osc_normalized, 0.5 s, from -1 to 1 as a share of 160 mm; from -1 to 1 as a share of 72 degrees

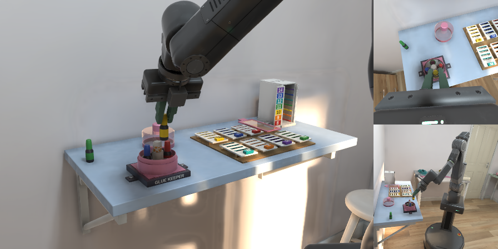R 404 -353 144, 17 -53 -83, -95 -31 1, 13. Camera 400 375 333, -6 -96 -27, -100 6 1

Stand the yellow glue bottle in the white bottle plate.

[0.008, 0.018, -0.154, -0.004, 0.000, 0.005, 1.00]
